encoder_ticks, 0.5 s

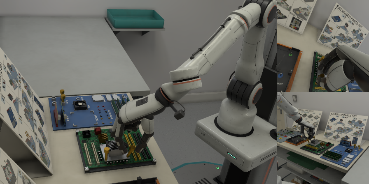R joints -10 7 110 -54 52 61, 633 11 79, 0 0 -100, 77 -64 0, 22, tips 21 45 177, 33 88 178, 9 88 178, -14 57 94, -30 55 84. Torso joints 357. Base. Camera 1209 690 791, -56 -66 -49, -80 60 11
1935,2125,3304,1429,2641,2742,22,21,45,177,33,88,178,9,88,178,-14,57,94,-30,55,84,357,0,0,2048

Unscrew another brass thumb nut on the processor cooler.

1972,2132,3295,1447,2617,2712,21,21,45,177,33,88,178,8,88,178,-14,57,94,-30,55,84,357,0,0,2048
